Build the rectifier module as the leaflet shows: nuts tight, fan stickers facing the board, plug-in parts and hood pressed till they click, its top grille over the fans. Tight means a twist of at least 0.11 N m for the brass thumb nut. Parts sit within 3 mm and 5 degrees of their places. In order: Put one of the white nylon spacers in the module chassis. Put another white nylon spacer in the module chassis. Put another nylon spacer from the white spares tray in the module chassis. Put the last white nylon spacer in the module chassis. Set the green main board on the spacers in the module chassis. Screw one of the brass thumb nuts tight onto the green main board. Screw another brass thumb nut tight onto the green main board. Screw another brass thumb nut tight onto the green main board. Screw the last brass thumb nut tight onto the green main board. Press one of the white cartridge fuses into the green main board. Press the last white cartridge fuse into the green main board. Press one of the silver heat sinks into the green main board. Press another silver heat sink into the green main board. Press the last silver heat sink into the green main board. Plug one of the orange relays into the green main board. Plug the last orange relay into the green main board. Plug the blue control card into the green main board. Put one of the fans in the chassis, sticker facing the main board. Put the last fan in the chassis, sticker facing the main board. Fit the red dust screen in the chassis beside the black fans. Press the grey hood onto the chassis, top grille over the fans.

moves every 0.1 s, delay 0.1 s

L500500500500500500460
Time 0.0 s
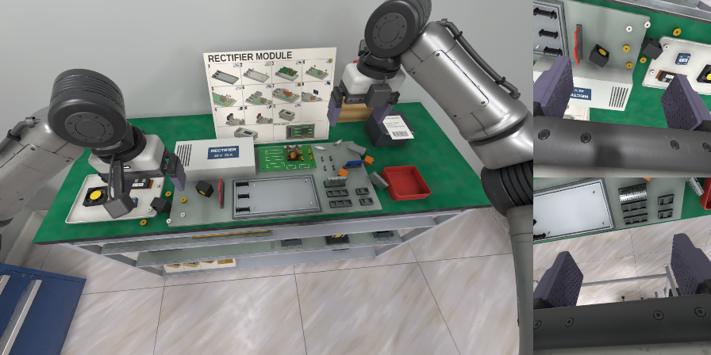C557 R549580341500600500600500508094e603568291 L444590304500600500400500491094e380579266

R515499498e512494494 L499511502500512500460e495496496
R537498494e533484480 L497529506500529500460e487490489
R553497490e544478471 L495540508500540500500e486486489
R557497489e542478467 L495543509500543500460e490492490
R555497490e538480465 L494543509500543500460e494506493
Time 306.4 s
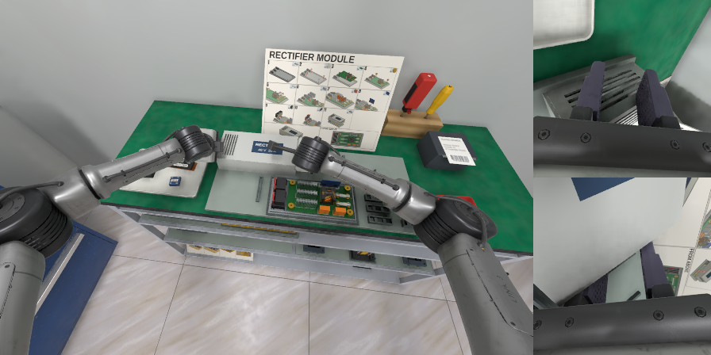C557 R530635360508577564508436576036e595605287 L456634369508576564510436576036e399582280

R494484500 L506485499
R494474500 L506475500
R495468501 L506469500
R495466500 L507466500
R496467498 L508468498e500481501
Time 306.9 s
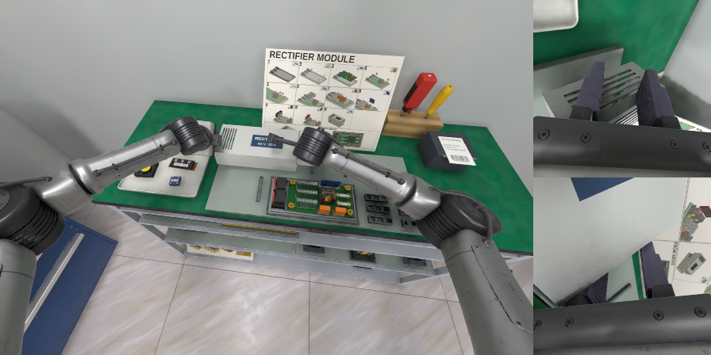C557 R530622360508577564508436576036e595599290 L456622369508576564510435576036e398576279

R503474492e507486502 L515474491
R512481484 L523481483
R520488476 L532489476
R524497471 L536497471
R525499470 L537499469
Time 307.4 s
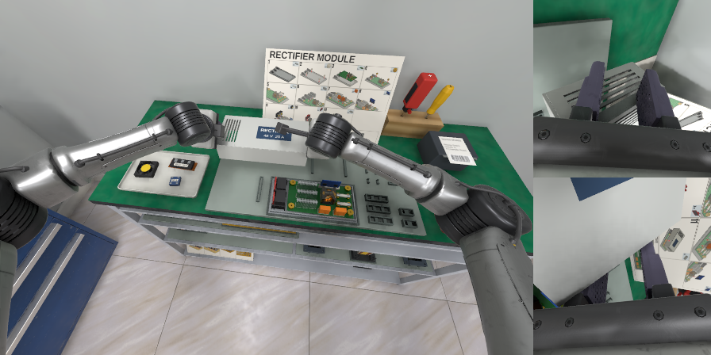C557 R539613351508577564508436576036e607595285 L466613360508576564510435576036e398570280

R526499470 L537499469
R526499471 L537499469
R526499471 L537499469
R526500470 L537500469
R525500470 L537500469
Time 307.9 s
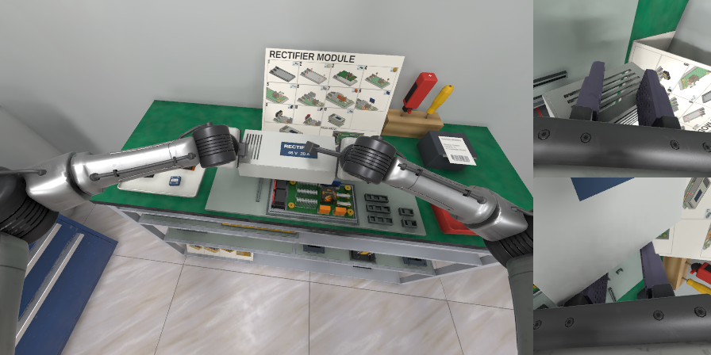C557 R556614335508577564508436576036e625594271 L482613344508576564510435575036e404570283

R525499470 L536500469e523498510
R525499471 L536500470e525498510
R521504475 L532504474e522500509
R515507480 L526507478e520503508
R505504489 L516504487e514503504
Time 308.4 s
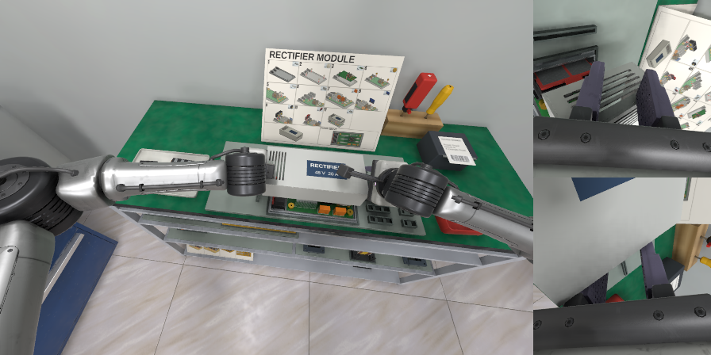C557 R569615322508577564508436576036e639590255 L496615331508576564511435575036e413570286

R498501497 L509501495
hold
hold
hold
R495511499 L506511497
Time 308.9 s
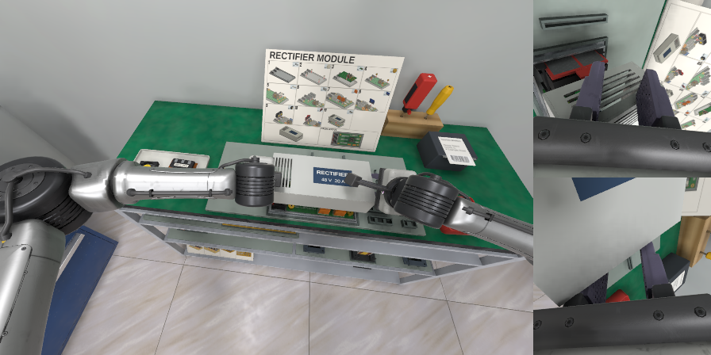C557 R571617320508577563508436576036e640590253 L498616329508576564511435576036e414571287

R495523499 L506523497
R495529499501501501500 L506529497
R495527499 L506527498
R494516499 L505516498
R494505500 L505504498
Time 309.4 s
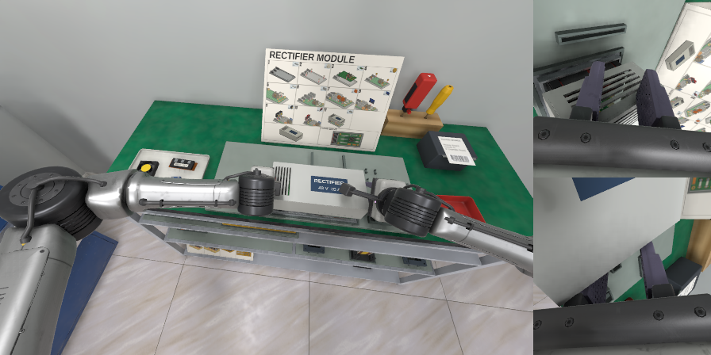C557 R571629319508576564508436576036e640594252 L498629329508576564511435576036e415579286

hold
L506499499
hold
L506499498
R494497499502501500500 L505501497502499498500
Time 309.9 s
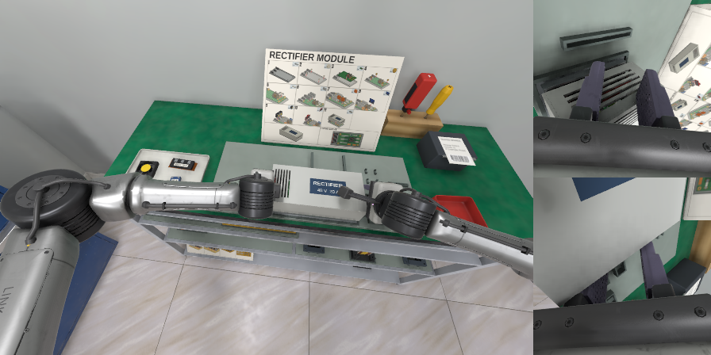C557 R571630319508576564508435576036e640594251 L498629329508576564511435575036e415579286

R493497498504501499500 L504503496504499496500
R492500498 L504504496
R494503499 L505504497
R496502500501501501500 L507502499
R498501500 L508500499
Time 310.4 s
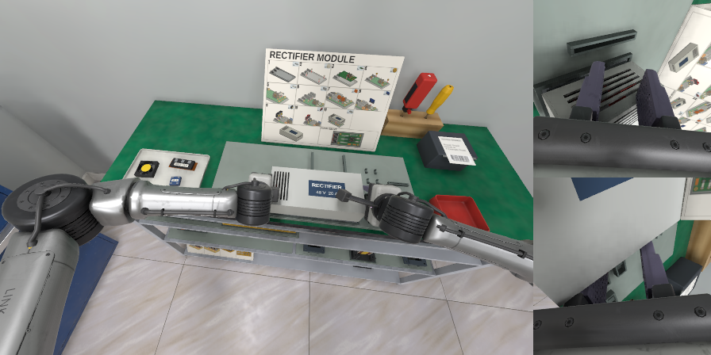C557 R571630319510574567507433574036e639595251 L497632328510574567509432573036e413582286

R497501501 L508499499500499500500
R496502501501501503500 L506499499500499501500
R495501502 L506499500
R495500502500501501500 L506499500
R494501502498501501500 L505500500498499499500
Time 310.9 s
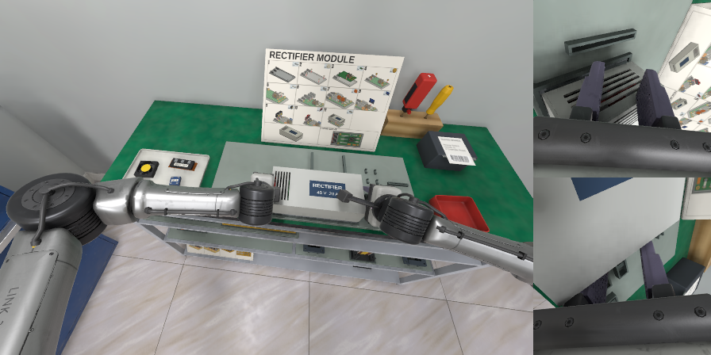C557 R571632319509574566508433574036e640595251 L498632329509574567510433573036e414582286

R494502501497501502500 L505502500497499500500
L506501499498499500500
L506500498499499499500
hold
R494499500500501501500
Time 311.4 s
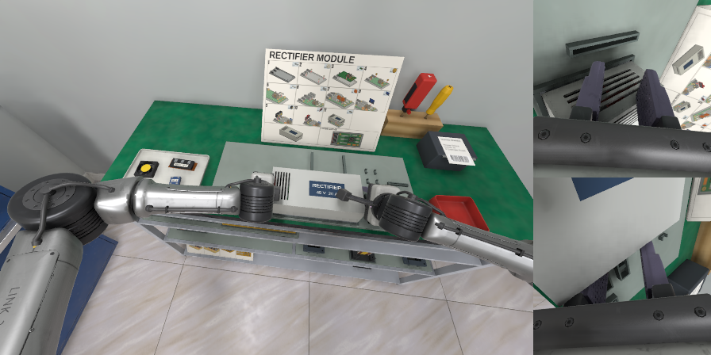C557 R571632320509576564508435576036e639595251 L498633329508576565511435575036e415582286

hold
R495497500501501501500 L506498499501498499500
R496496500502501501500 L506498499502498498500
R495498500502501500500 L506499498502499498500
R494499500502501500500 L505501498
R493499499 L504501497501499499500
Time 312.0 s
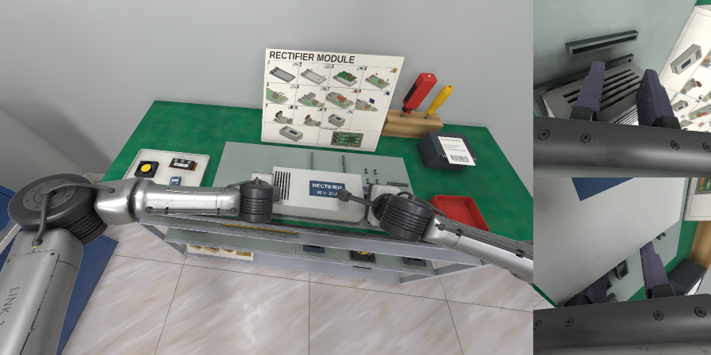C557 R571632320509574566507433574036e639596251 L498633329509574566510433574036e414582286

R491499497 L502500496
R492501497500501502500 L503499496
R493503499500501503500 L504499497500499500500
R494504499499501503500 L505500497498499501500
R494503500497501502500 L505501498497499500500
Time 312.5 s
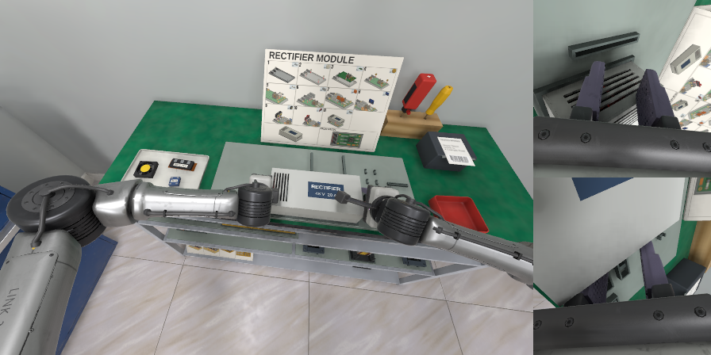C557 R571633319509574567508433574036e639596251 L497633328508574567510433573036e414582286

R495504500 L506503499
R495505500 L506504499
L505504498
hold
hold
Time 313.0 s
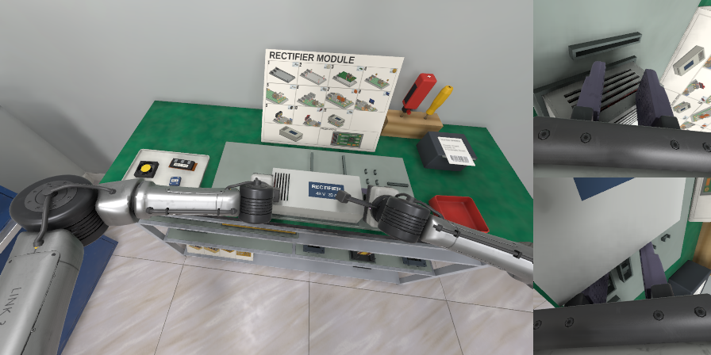C557 R571634319508576565508435575035e639596251 L498634328509576565510435575035e414583286

R499504500 L500504500499499500500
R505502500499501501500 L495502501e498497500
R509491499 L490492502
R511477500 L489477502
R511468500 L490467502
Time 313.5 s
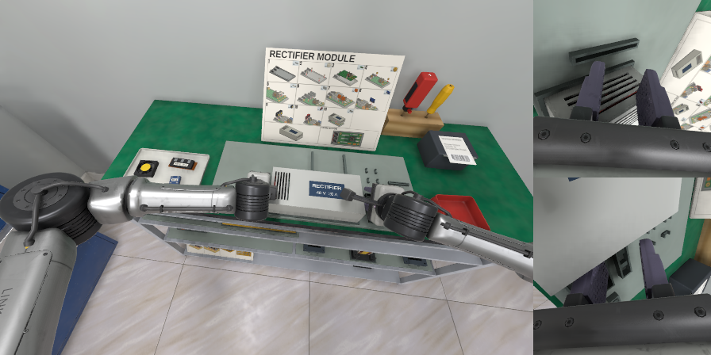C557 R575628319508576564510436576036e642593249 L494627329508576564509435576036e411579285

R510464499e507480495 L490464502
R509465499e506480496 L491466502499500500500
R507472499 L493472501
R504484499 L496484500
hold
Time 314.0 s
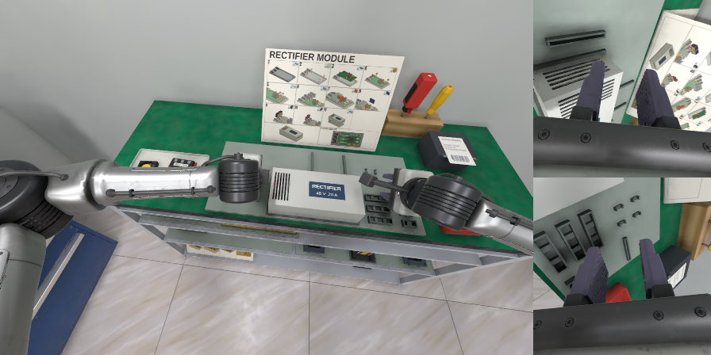C557 R578614319508576564510436576036e644585246 L490614330508577564509436576036e407570284

L500500500
hold
hold
hold
L500500500
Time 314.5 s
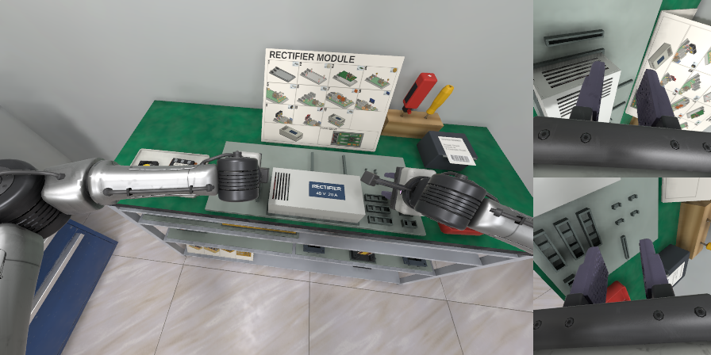C557 R579614319508576564510436576036e644585246 L490614330508577564509436576036e407570284

hold
hold
hold
hold
hold
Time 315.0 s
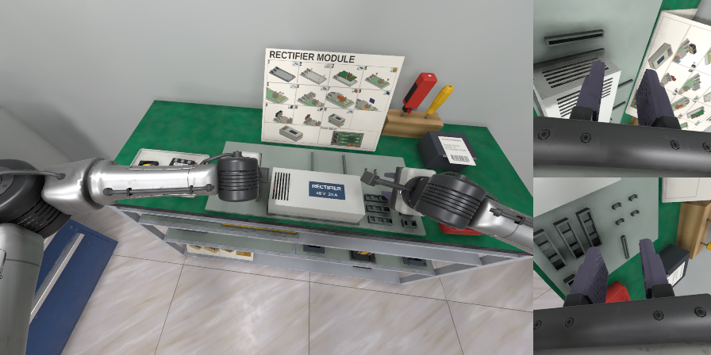C557 R579614319508576564510436576036e644585246 L490614330508577564509436576036e407570284

done
